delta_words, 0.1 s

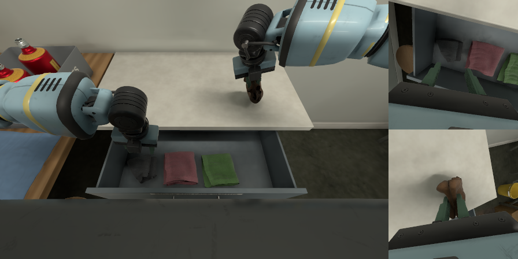R 209 353 415, 36 91 20, 93 -35 -9, 17. L -174 443 200, -18 98 0, 98 18 1, 58. Base. Head 0 58. Camera 1247, 0 85 53, 100 0 0

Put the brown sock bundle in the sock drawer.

R right 7 up 2 near 36 tipnear 1 tipleft 1 close 8 B500500500 E500500
